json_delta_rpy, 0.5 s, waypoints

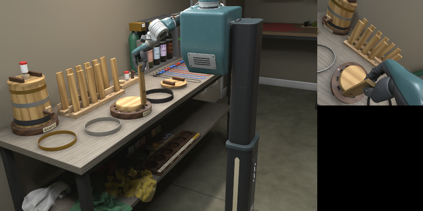R 472 -166 239, 0 0 -100, 100 -2 0, 7, tips 15 33 125, 24 54 126, 6 55 125, -11 43 56, -22 42 51. Base. Camera -405 1152 676, 47 -80 -37, -87 -49 -4

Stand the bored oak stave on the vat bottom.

{"arm": {"position": {"x": 2.5, "y": 1.6, "z": -4.8}, "rotation": {"roll": 0.1, "pitch": 0.1, "yaw": -5.0}, "grip": 0.00, "thumb": {"thumb_x": 3.5, "thumb_y": 16.9, "thumb_z": -5.1}, "index": {"index_x": -2.6, "index_y": -8.9, "index_z": -3.4}, "middle": {"middle_x": 0.2, "middle_y": -5.7, "middle_z": -2.8}, "ring": {"ring_x": 0.3, "ring_y": -0.1, "ring_z": 0.0}, "little": {"little_x": 0.5, "little_y": -0.4, "little_z": 0.4}}}
